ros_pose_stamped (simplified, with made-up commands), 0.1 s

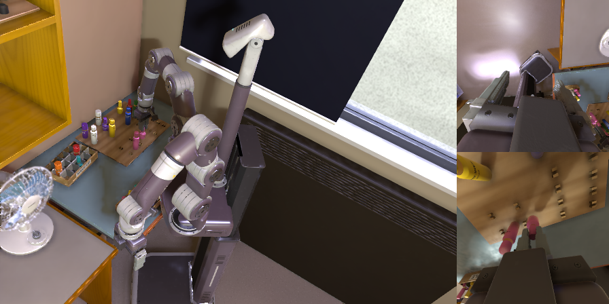R 224 -521 109, 0 -1 -100, -69 -72 0, 15. L 251 330 355, 1 1 -100, 59 -81 0, 94. Base. Camera 246 931 1426, -24 -69 -69, -97 12 21
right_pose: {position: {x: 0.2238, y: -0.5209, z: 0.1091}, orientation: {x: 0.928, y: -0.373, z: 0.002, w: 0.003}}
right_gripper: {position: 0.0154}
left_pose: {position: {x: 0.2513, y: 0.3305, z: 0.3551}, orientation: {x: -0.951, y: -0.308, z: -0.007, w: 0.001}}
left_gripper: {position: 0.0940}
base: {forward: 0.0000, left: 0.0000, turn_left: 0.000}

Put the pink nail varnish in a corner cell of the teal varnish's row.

right_pose: {position: {x: 0.2252, y: -0.5196, z: 0.1677}, orientation: {x: 0.928, y: -0.373, z: 0.001, w: 0.002}}
right_gripper: {position: 0.0094}
left_pose: {position: {x: 0.2512, y: 0.3308, z: 0.3551}, orientation: {x: -0.951, y: -0.308, z: -0.007, w: 0.000}}
